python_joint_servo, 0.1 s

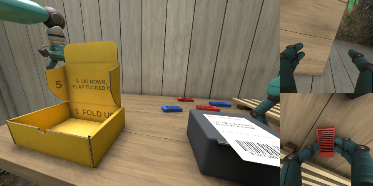R joints 71 91 -54 128 84 -83 29, 399 -326 22, 4 -8 -100, 88 47 -1, 32, tips 0 -25 145, 12 24 146, -12 24 146. L joints 99 73 -64 76 86 -92 -64, 613 375 128, 12 9 -99, -1 100 9, 104, tips 0 61 146, 12 -61 147, -12 -60 147. Torso joints 412. Base. Head 3 14. Camera 193 5 173, 97 5 -24, 5 -100 0
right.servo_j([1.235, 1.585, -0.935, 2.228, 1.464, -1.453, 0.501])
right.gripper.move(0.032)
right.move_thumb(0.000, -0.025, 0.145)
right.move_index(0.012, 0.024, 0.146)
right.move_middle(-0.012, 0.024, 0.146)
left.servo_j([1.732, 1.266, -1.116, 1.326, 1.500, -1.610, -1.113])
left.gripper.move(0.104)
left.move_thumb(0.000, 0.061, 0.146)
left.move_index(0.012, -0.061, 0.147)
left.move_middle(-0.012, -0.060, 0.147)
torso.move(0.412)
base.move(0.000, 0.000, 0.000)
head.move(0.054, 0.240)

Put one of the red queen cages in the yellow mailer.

right.servo_j([1.295, 1.615, -0.885, 2.246, 1.553, -1.518, 0.500])
right.gripper.move(0.017)
right.move_thumb(0.000, -0.016, 0.143)
right.move_index(0.012, 0.018, 0.145)
right.move_middle(-0.012, 0.017, 0.144)
left.gripper.move(0.105)
